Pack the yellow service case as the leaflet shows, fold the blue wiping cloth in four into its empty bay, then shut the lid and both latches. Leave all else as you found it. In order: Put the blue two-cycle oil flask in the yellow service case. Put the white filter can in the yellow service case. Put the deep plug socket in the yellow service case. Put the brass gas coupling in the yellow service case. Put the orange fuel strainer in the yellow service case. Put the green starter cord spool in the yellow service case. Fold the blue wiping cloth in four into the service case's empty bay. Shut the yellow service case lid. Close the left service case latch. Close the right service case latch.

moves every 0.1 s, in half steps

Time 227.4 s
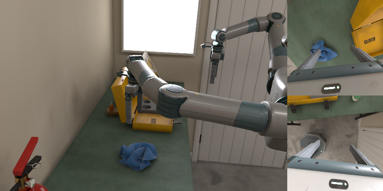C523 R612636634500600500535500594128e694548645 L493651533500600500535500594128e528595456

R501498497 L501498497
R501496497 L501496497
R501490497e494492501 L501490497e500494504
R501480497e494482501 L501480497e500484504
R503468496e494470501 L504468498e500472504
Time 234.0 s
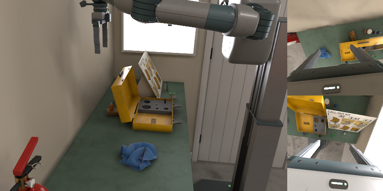C523 R544560685500600500512500599128e622473714 L452576559500600500512500599128e503521493

hold
hold
hold
hold
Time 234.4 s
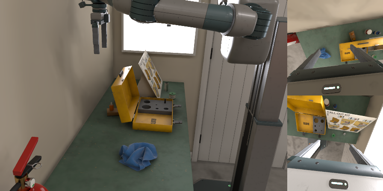C523 R543561686500600500512500599128e622473715 L450577561500600500512500599128e503521493

hold
hold
hold
hold
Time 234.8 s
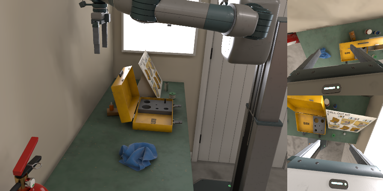C523 R544561685500600500512500599128e622473715 L451577560500600500512500599128e503521493

hold
E499506
E496521
E494535
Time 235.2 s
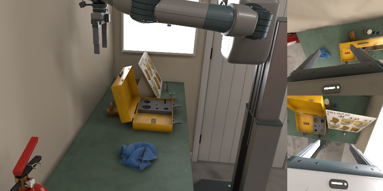C523 R544561686500600500512500599128e622473715 L451577560500600500512500599128e503521493

E494535
hold
hold
hold
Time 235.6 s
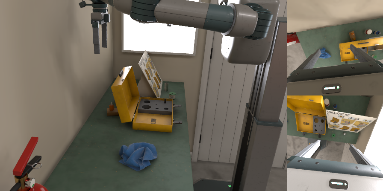C523 R544561686500600500512500599128e622473715 L451577560500600500512500599128e503521493

hold
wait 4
R502498501
R502498506
R504498514499502502500
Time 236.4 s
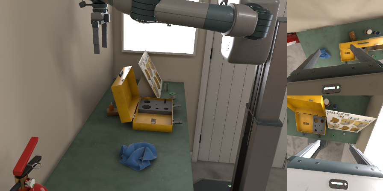C523 R544561686500600500512500599128e622473715 L451577560500600500512500599128e503521493

R504498522497502505500
R504500530496504507500
R502502537496504507500
R503506543496504507500
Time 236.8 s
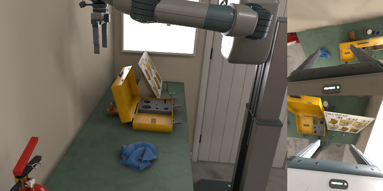C523 R544561691497600497514503599128e626478718 L451577560500600500512500599128e503521493

R503508549496504507500
R504514553494504508500
R502518555492504508500
R503526557492504508500
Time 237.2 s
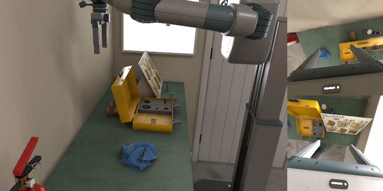C523 R544564700492599493516508598128e632487722 L451577560500600500512500599128e503521493

R503532557490502509500e525580531
R500540556490502509500e519590532
R497548551489498507500e513600534
R492556546489496507500e502604531
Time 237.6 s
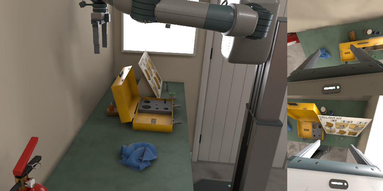C523 R543570710487598487516515598128e637501727 L451577560500600500512500599128e503521493

R485564537489494507500e493610529
R479572528489492507500e480616526
R470576518489490505500e467618523
R463578510491486505500e454624523
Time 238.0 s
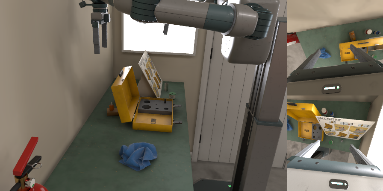C523 R539582715485597479511523597128e636517731 L451577560500600500512500599128e503521493

R454580498490482503500
R443578486493478504500
R436576476494476502500e412610505
R429572465496474501500e408600498
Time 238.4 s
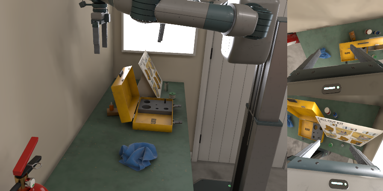C523 R530595713487595473499528596128e626535733 L451577560500600500512500599128e503521493

R423562459499470502500e398584492
R417554452501468502500e391574486
R413546447504466501500e381558480
R412536443506466500500e377546475
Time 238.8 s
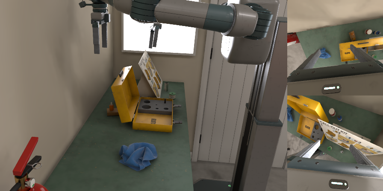C523 R517605706491595470482528594128e610547732 L451577560500600500512500599128e503521493

R412526441509466502500e376532471
R412516441511466501500e377520467
R414508442513466503500e381508464
R417498444515466502500e381500459
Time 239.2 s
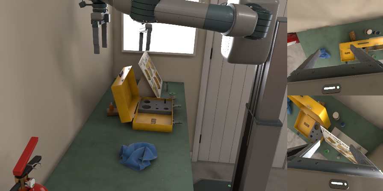C523 R502608697496597474464523590128e591551727 L451577560500600500512500599128e503521493

R420490449517466502500e387488458
R425482452519468501500e393480456
R430478456519472501500e401474456
R438472461519474501500e412470457
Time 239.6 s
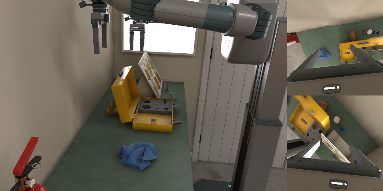C523 R490606690500599484448514584128e575549721 L451577560500600500512500599128e503521493

R444470467519476501500e423470459
R449470472517478502500e431472460
R456470476517482502500e441470464
R461472477515484502500e448472466
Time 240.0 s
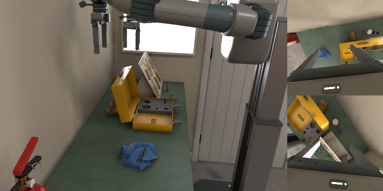C523 R481601686501600493438506579128e564544715 L451577560500600500512500599128e503520493

R468472482513486503500e455474471
R476476486511488501500e460476473
R483480490509492502500e470482479
R490486492506496500500
